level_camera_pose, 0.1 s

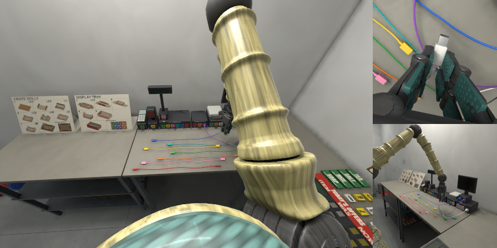R 280 640 643, -3 100 4, 85 0 53, 15. Base. Head -27 42. Camera 763, 0 67 74, 100 0 0
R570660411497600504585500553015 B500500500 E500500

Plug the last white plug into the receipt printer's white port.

R573654422498600505591500541000
